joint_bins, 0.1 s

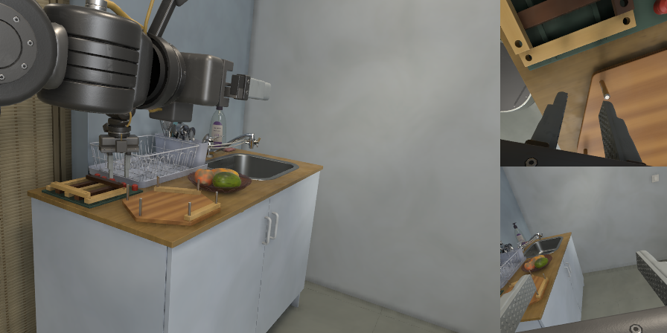R joints 97 70 -106 111 4 18 -92, 589 -252 1287, 52 85 -9, 85 -52 0, 110. L joints 77 80 -100 123 -72 -14 63, 327 477 957, 0 0 -100, 93 37 0, 36. Torso joints 857. Base. Camera 568 -764 1311, 13 96 -24, 99 -11 9

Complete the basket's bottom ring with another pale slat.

128 128 128 128 128 128 128 255 122 142 126 137 133 123 141 83 128 128 128 128
